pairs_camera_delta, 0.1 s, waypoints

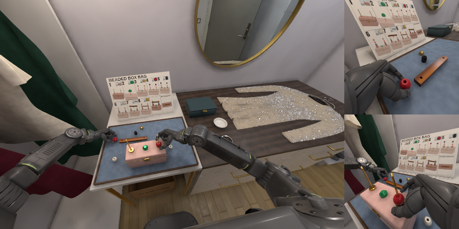R -62 139 555, -70 68 22, -43 -64 64, 26, tips 12 13 104, 13 66 105, 6 37 59, -8 34 51, -18 34 47. L -352 150 699, 56 65 51, -17 70 -70, 13, tips 13 -20 104, 13 -54 105, 6 -37 54, -8 -34 49, -18 -34 44. Base. Camera 1463, 0 -71 -71

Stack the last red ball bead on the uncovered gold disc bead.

R: position x=+3 y=-1 z=+2 rotation rx=+0.0 ry=+0.4 rz=+0.1 grip=-5 thumb thumb_x=+1 thumb_y=+4 thumb_z=+0 index index_x=+0 index_y=-3 index_z=+0 middle middle_x=+0 middle_y=+0 middle_z=+3 ring ring_x=+0 ring_y=+0 ring_z=+4 little little_x=+0 little_y=+0 little_z=+3 | L: position x=+1 y=-3 z=-3 rotation rx=+0.1 ry=+0.2 rz=-0.3 grip=-13 thumb thumb_x=+1 thumb_y=-12 thumb_z=-3 index index_x=+2 index_y=+11 index_z=-3 middle middle_x=+0 middle_y=+0 middle_z=+0 ring ring_x=-1 ring_y=+0 ring_z=-1 little little_x=+0 little_y=+0 little_z=-1 | base forward=+0 left=+0 turn_left=+0.0
